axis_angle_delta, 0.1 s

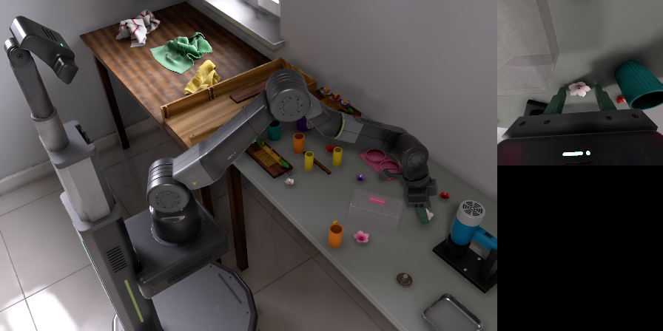R 645 -449 20, 21 -30 -93, 82 57 0, 55. Base. Camera -240 -916 1068, 39 62 -69, 82 -57 -5

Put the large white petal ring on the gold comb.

position: 0.1 0.0 -0.2; rotation: 0.67 0.69 0.27 0.1
base: 0.0 0.0 0.0
